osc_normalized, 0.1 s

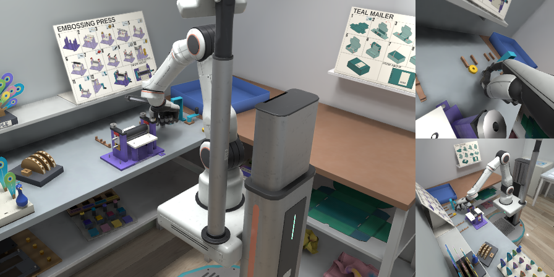R 565 -178 21, 3 -3 -100, 49 -87 4, 0, tips 46 111 134, 40 155 172, 8 57 91, -14 54 84, -31 53 77. Base. Camera -752 971 889, 60 -66 -46, -73 -68 2

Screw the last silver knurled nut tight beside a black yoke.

[-0.018, 0.013, 0.003, 0.000, 0.000, 0.000, 1.00, 0.000, 0.000, 0.000, 0.000, 0.000, 0.000, 0.000, 0.000, 0.000, 0.000, 0.000, 0.000, 0.000, 0.000, 0.000, 0.000, 0.000, 0.000]
